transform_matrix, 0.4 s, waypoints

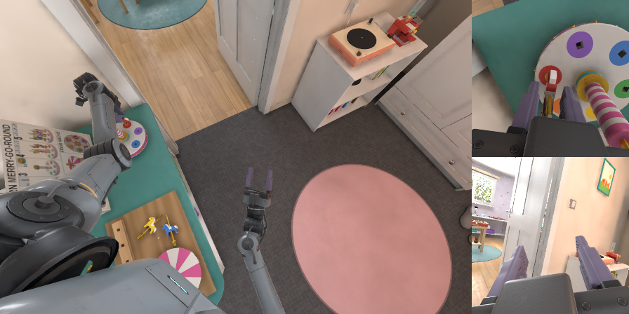R 431 79 180, 82 45 35, 32 -87 37, 66. L 304 765 109, 0 0 -100, -81 -59 0, 30. Base. Head 35 69. Camera 206 32 880, 30 21 -93, 58 -82 0
right matrix: -0.472 0.315 0.823 0.431 0.195 -0.873 0.446 0.079 0.860 0.371 0.351 0.180; gripper: 0.066
left matrix: 0.588 -0.809 -0.003 0.304 -0.809 -0.588 0.000 0.765 -0.002 0.002 -1.000 0.109; gripper: 0.030
base: 0.000 0.000 0.000
head: 0.615 1.200

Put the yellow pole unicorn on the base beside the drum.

right matrix: -0.471 0.316 0.824 0.431 0.195 -0.873 0.446 0.079 0.860 0.371 0.350 0.180
left matrix: 0.589 -0.805 0.064 0.318 -0.807 -0.584 0.089 0.761 -0.035 -0.104 -0.994 0.218
